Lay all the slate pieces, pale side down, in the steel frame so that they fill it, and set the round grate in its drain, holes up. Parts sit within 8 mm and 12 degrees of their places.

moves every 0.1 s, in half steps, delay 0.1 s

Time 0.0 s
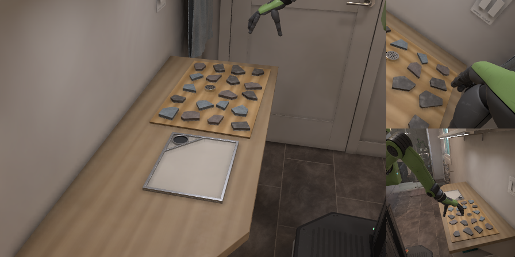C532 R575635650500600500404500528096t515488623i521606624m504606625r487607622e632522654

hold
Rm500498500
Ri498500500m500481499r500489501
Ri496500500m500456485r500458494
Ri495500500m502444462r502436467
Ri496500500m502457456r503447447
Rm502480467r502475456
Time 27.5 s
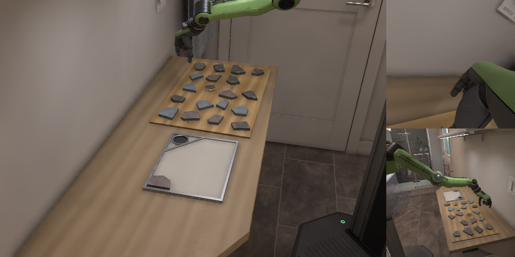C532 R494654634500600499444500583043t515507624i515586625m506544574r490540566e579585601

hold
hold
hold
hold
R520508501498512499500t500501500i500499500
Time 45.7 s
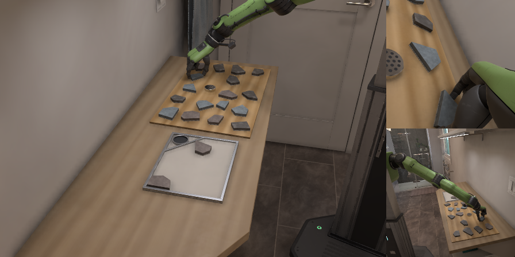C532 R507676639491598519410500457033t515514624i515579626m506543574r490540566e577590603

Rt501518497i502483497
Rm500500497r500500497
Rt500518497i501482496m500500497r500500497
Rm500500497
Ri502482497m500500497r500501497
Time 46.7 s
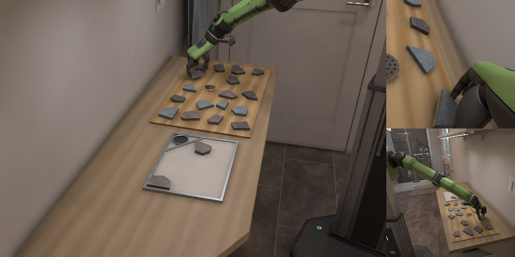C532 R506672639491598519410500456030t515515624i515577625m506543565r490541557e577587603

R501458498m500501498r500501499e501458498
R501472498e501472498
hold
hold
hold
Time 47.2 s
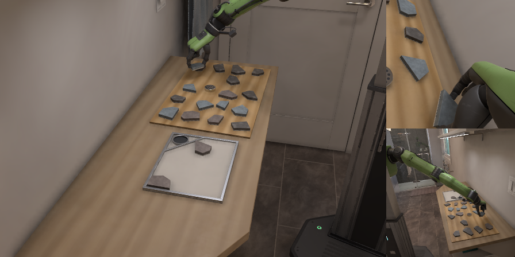C532 R507665639491598519410500456031t515515624i515577625m506544563r490543556e577578603

hold
hold
B500500503
B500500514
B500500531
R498500496 B500500547
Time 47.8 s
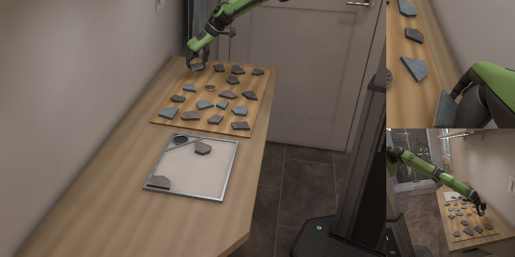C532 R506665637491598518410500455031t515515624i515577625m506544563r490543556e576578602

B500500560
R498498496 B500500568
R500498497 B500500573
B500500572
B500500567
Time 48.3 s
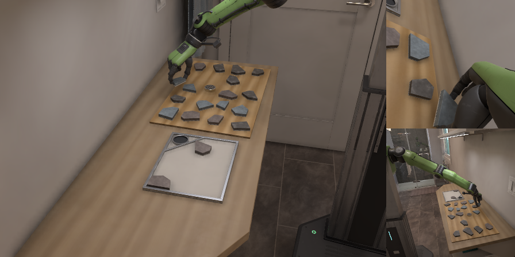C532 R488665599487598516422500437031t515515624i515577625m506544563r490543556e564578581

B500500557
B500500543
Rt502518497m500501500r500501499 B500500527
R502498504 B500500511
R502498507
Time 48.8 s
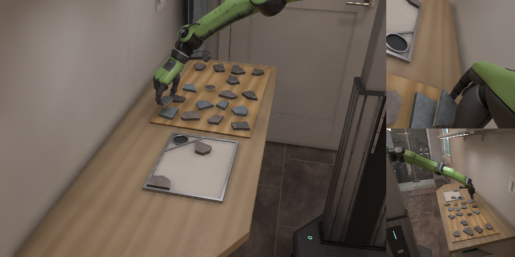C532 R479665563485598514435501424031t515515624i515577625m506545563r490543556e558578560

hold
hold
hold
R498500496
R486502473499506504500
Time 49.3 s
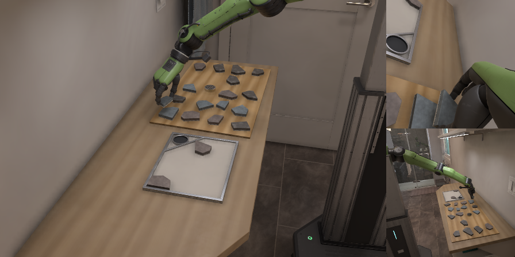C532 R479665564485598514435500424031t515515624i515577625m506545563r490544555e558578560

R473506445496512507500
R461506417494520510500
R456506397494526513500
R458502383494528516500
R469500382493530518500
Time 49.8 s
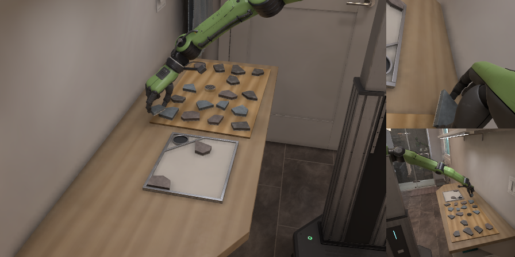C532 R472666549480597512426493433031t515515624i515577625m506545563r490544555e556577556

R479496385493530518500
R490496389493532518500
R503496392491534516500
R514498397491534513500
R528498403494536510500
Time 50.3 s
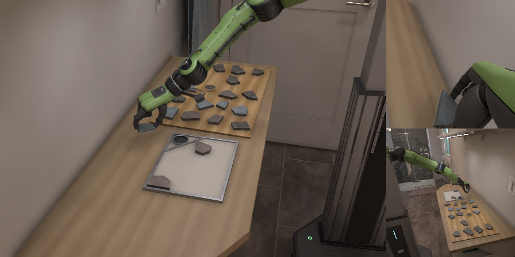C532 R467666519469594513413477457031t515515624i515577625m506545563r490544555e554579550

R541498403495538506500
R555500405494540500500
R566502404494540495500
R575502409496540489500
R581500411495540485500
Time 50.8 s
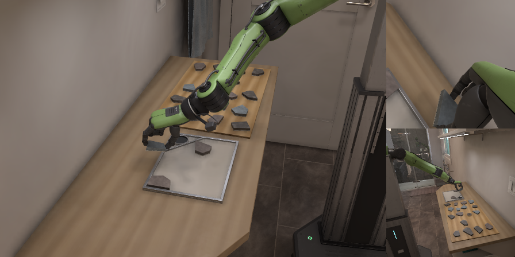C532 R479666494472594518404473490031t515515624i515577625m506545563r490544555e558591538

R584498414494542482500
R587496416494540479500
R588492418495540478500
R587486422497538476500
R576484436498532480500
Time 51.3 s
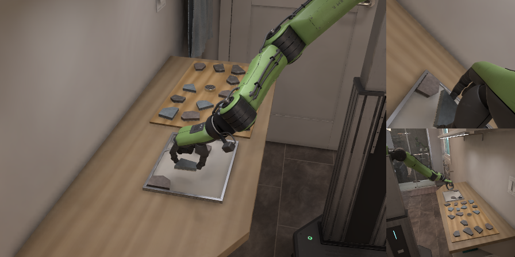C532 R502665472494598520404489526031t515515624i515577625m506545563r490544555e566601518

R559484453500524484500
R533490473
R511496491500504497500
hold
hold
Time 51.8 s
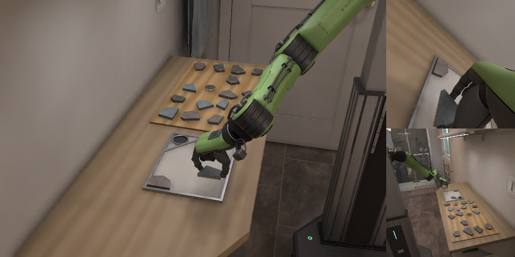C532 R515662461509598518410500543031t515515624i515577625m506545563r490544555e570602506

R500500497500500500500
hold
R501496498
R500492497
R500490497
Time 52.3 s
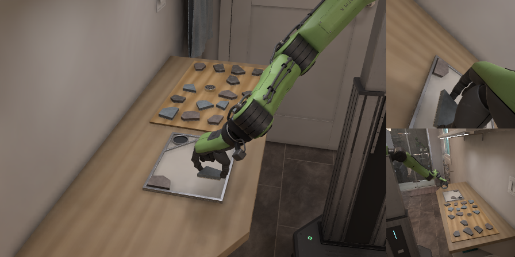C532 R515662461509598518410500543031t515515624i515577625m506545563r490544555e570602506

hold
hold
hold
hold
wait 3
R500504500
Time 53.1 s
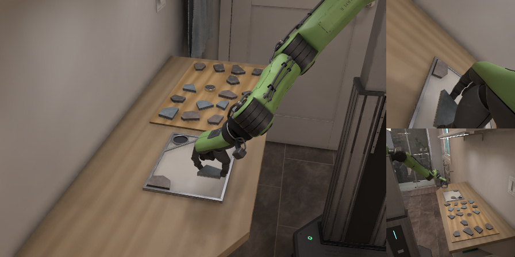C532 R515661461509598518410500543031t515515624i515577625m506545563r490544555e569602506

R500518500e500518500
R500534500e500536500
R500548500e500548500
R498550499e501546498
R501550498e501546498
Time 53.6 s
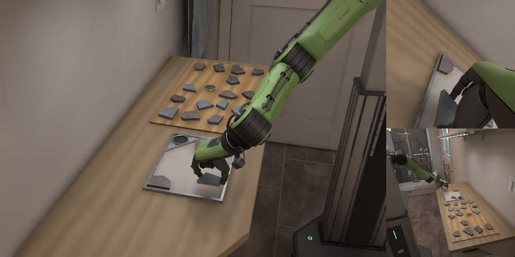C532 R515669461509598518410500543031t515515624i515577625m506545563r490544555e570608506

R501538498e500544500
R501522498e499528502
hold
hold
hold
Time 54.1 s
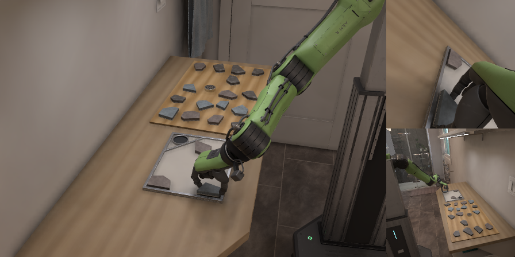C532 R515675460509598518410500543031t515515624i515577625m506545563r490544555e569616506

R502500501
hold
R501500498
R504500495498500499500
R504500495
R503500497i501483497
Rt501508499i501492499
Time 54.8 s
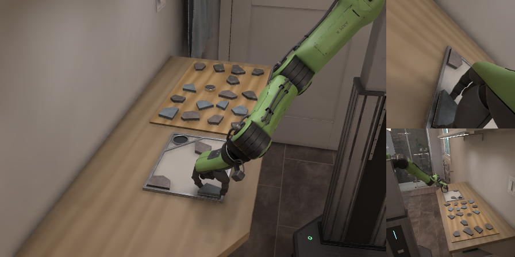C532 R515676460509598518410501543031t515515624i515577625m506545563r490544555e570616505

Rt500499500i501500500
Rt500498500i501502500
Rt500497500i500503500
Rt500497500i500504500
Rt500496500i500505500m500499503r500499503
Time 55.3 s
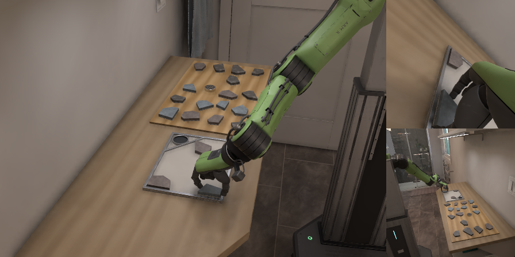C532 R515676460510598518410501543035t515513624i516580625m506545563r490544555e570616505

Rm500498507r500499505
Rm500498507r500499505
Rm500499507r500499505
Rm500500505r500499505
Rr500499504
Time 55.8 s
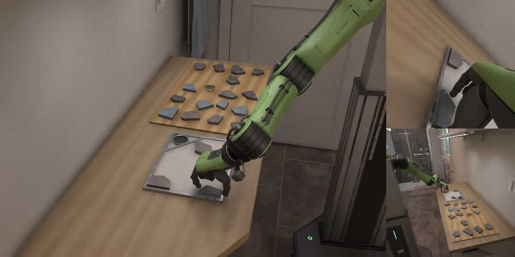C532 R515676460510598518410501543040t515509624i516584625m506543570r490542561e570616505

Rr500499503
hold
Rr500499501
hold
R500494500
R500482500e500484500
R500466500e500466500
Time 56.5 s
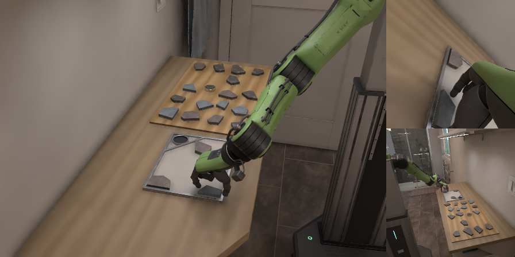C532 R515675460509598518410501543040t515509624i516584625m506543574r490540566e570615505

R502452501e500454500
R502444501e499452502
R502442501e499452502
R500448500e499452502
R500452500e500454500
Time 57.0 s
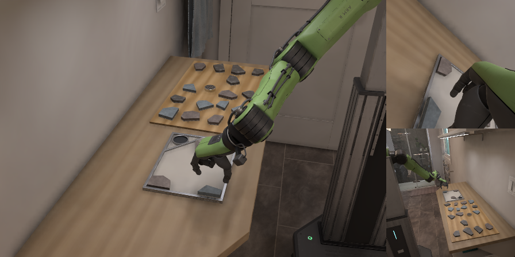C532 R515663460509598518410500543040t515509624i516584625m506543574r490540566e569605505

R500454500e500454500
R502456501e500454500
R502464501e503456500
R502476501e503468500
Re501488498
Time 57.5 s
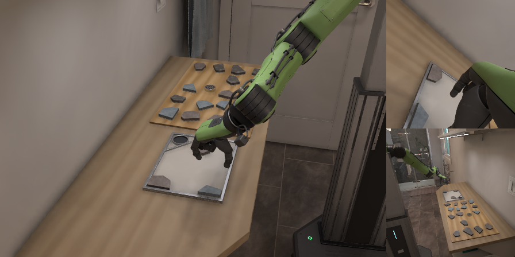C532 R515652460509598518410501543040t515509624i516584625m506543574r490540566e570593505

R500500500
hold
hold
hold
R501500496500488500500t499505500i499495500
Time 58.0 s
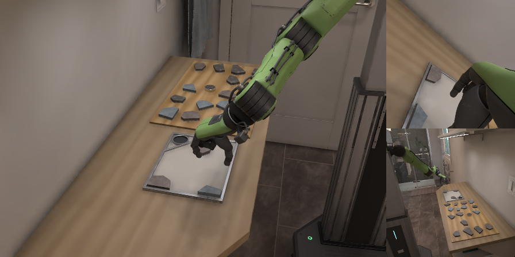C532 R515651460510598518410501543040t515509624i516584625m506543574r490540566e570591505

R502504488500476500500
R501508483500464500500t500505500i500495500
R503506479500456500500t500504500i500495500
R504506477500452500500t500503500i500495500
R505504475502452501500t500503500i500495500
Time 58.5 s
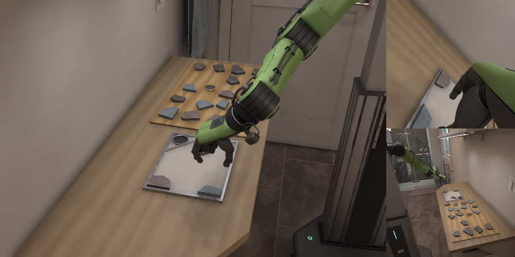C532 R515652457506598519402502521032t515514624i515579625m506543574r490540566e570593509

R505504478500460503500t500504500i500495500
R504502483500468503500t500504500i500495500
Rt500504500i500495500
R501502496500494500500t500504500i500495500
Rt500504500i500495500
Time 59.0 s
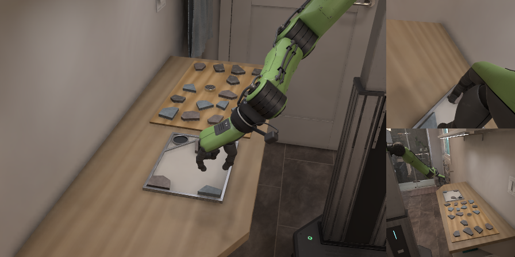C532 R516652453498598521401500489023t515519624i515571625m506543574r490540566e570594514

R501500498t500504500i500495500
Rt500504500i500495500
Rt500504500i500495500
Rt500504500i500495500
Rt500504500i500494500
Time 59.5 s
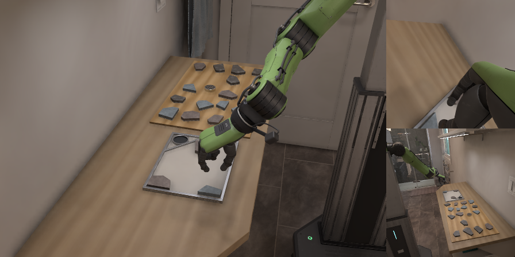C532 R516653452498598521401500489014t515525624i515564626m506543574r490540566e571594513

Rt500504500i501494500
Rt500504500i501494500
Rt500504500i501494500
Rt500504500i501494500
Rt500504500i501494499
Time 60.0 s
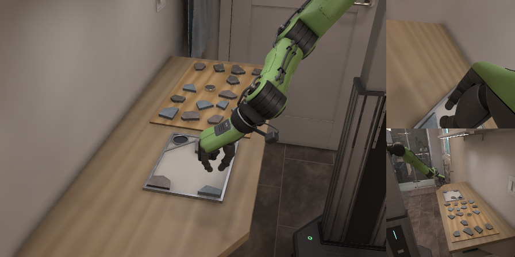C532 R516653452498598521401500489004t515530624i516556626m506543574r490540566e571594513

Rt500505500i500496499
Rt500505500
R500496500t500505500
R500494497t500505500
Rt500505500
